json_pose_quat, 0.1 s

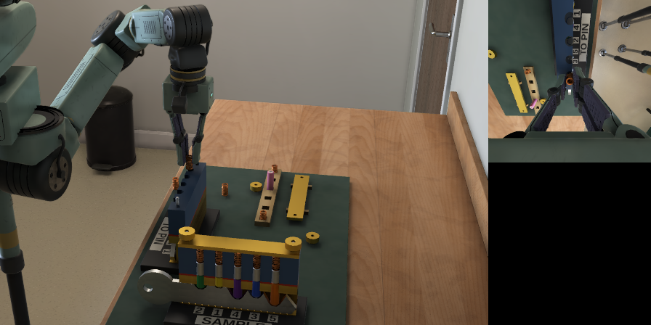R 526 -10 171, 0 0 -100, -99 15 0, 11. Base. Camera 616 -1220 744, 1 90 -44, 100 0 2
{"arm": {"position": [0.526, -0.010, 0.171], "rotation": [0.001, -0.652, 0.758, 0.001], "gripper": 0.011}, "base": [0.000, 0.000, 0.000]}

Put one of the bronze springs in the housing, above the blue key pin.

{"arm": {"position": [0.526, -0.010, 0.165], "gripper": 0.008}}
